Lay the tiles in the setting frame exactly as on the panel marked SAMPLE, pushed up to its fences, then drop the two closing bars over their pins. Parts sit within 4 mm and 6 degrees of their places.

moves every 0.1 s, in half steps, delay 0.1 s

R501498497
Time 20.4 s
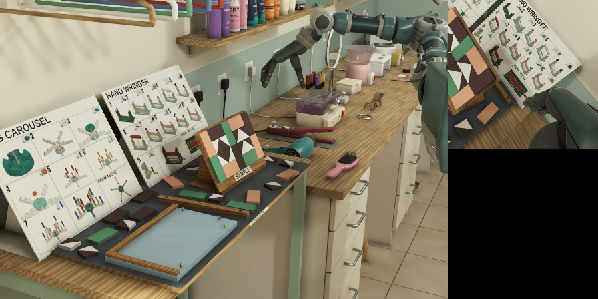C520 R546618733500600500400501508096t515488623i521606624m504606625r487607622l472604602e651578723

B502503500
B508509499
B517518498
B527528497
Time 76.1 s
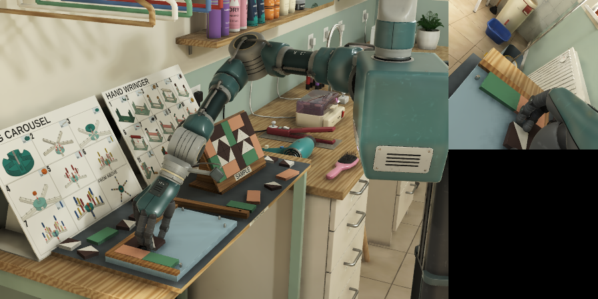C520 R460668571487599507444499417032t514521624i523571625m506565625r490542559l479541553e517579649

R499506503500500500500t500502500m500499500
R502506506t500501500i500501500m500502501
R504506505t499500500i500502500m500503501
R504506505500500500500t500499500i500503500m500503501
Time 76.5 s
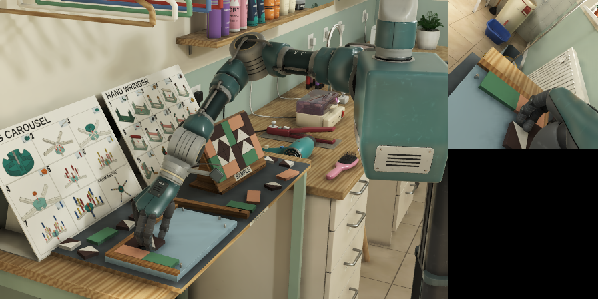C520 R460668571487599507445498417034t515520624i523572625m507565624r490542559l479541553e517580649

R507502506487498498500t500498500i500503500m500503501
R508500505472496500500t500497500i500503500m500505501
R508496505468498499500t500499500i500501500e515490518
R506494498470500500500t500499500m500503500e523522523
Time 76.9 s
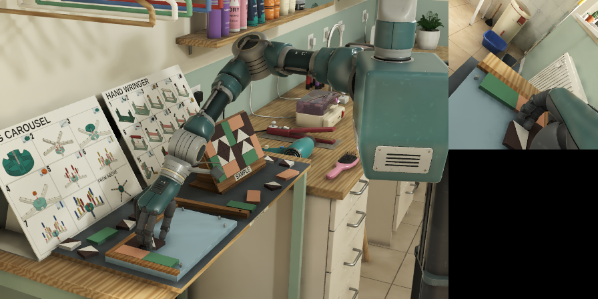C520 R461668572487599494446488417039t514518624i523575625m507570625r490542559l479541553e519580652

R501494497475500501500m500501500e543570535
R497496492484498502500m500503500r500500502l500499502
R494498483m500503500r500499503
R487498471r500500502l500499502
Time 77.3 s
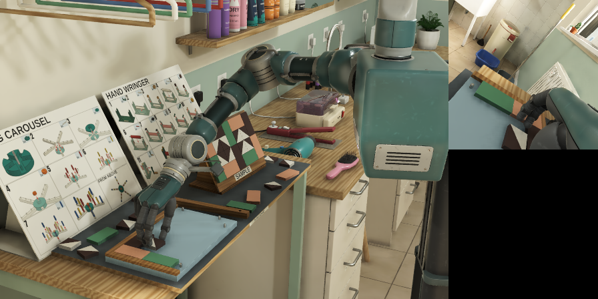C520 R460668572487597480446476419041t514518624i523575625m507573625r490542560l479541554e525588657

R486498469r500500502l500500502
R492498477m500501500r500500502
R496500484t500501500l500500501
hold
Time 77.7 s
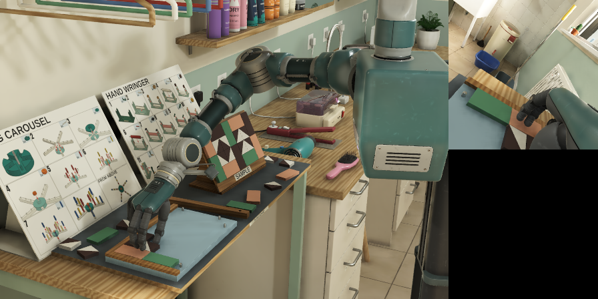C520 R457668567487597480447476419043t514517624i523575625m507575625r490541562l478540556e522589653

hold
R502500495t501502500
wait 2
R506494500
R506488504
R497472503502504499500
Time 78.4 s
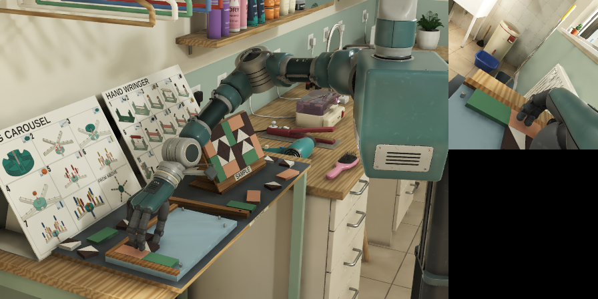C520 R457667567487597480447476419043t515517624i523575625m507575625r490541563l478540556e521588653

R481462501506506498500t500498500i500503500m500503500r500499501l501500501
R451468494511512494500t500497500r500500502l501499502
R425486493515518488500l501499503
R407496491516522486500r500500502l500500502
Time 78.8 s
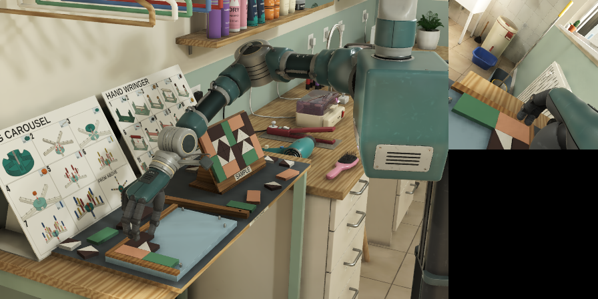C520 R453662568488598484443480421045t515517624i523577625m507577625r490541564l479540557e519584652

R404498493516524486500l500500501
R407498496515522488500e450496420
R414498497514520491500e457506422
R434508499509516495500e471516438
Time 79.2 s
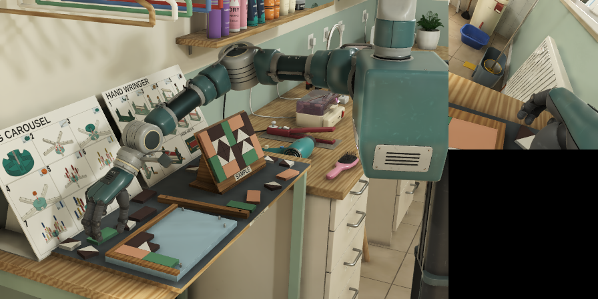C520 R433661567497600495430494429047t515516624i523578625m507578625r490541566l479539559e509583637

R459520498504512499500
R480516499
R496506499
hold
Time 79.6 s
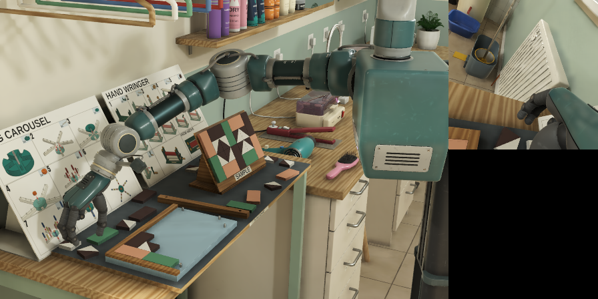C520 R423664567500600499424499435047t515516624i523578625m507578625r490541566l479539559e505586628

hold
R504520499
R506540500
R508546499
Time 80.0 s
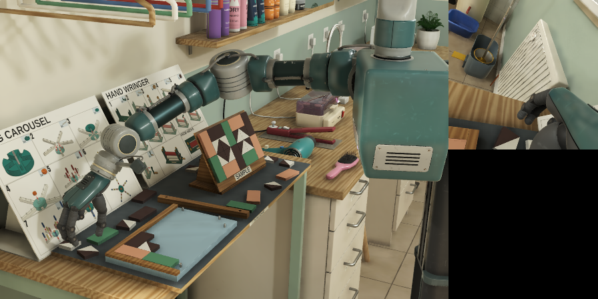C520 R423665568499600499424499435047t515516624i523578625m507578625r490541566l479539559e505587628

R504532499499502503500
R503522497
R502514499
R502508499
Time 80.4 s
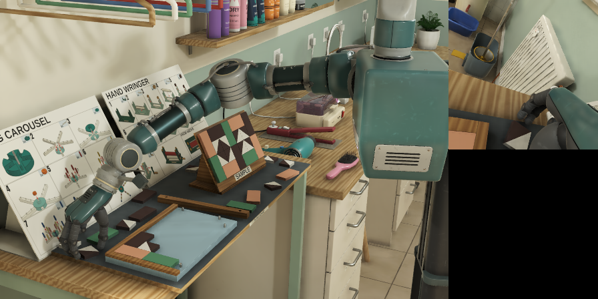C520 R424673568499600498423498436047t515516624i523578625m507578625r490541566l479539559e505592627

hold
R504508499
hold
Rt499503500i500497500m500497500
Rt500505500i500495500m500495500
